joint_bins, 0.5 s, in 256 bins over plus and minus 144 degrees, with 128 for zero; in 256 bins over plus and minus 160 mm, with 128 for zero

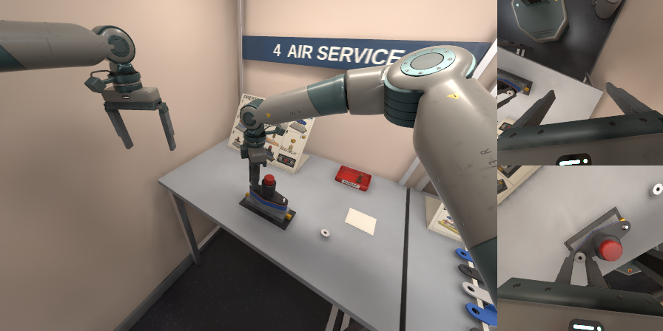R joints 112 6 -119 83 -64 68 141, 635 22 950, 0 0 -100, -97 -26 0, 26. L joints 130 46 -122 93 117 -88 38, 611 344 1112, 0 0 -100, 0 100 0, 128. Torso joints 664. Base. Camera 143 7 1403, 80 5 -60, 7 -100 0

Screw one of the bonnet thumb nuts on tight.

124 130 135 128 122 133 76 83 128 128 128 128 128 128 128 255 128 128 128 128
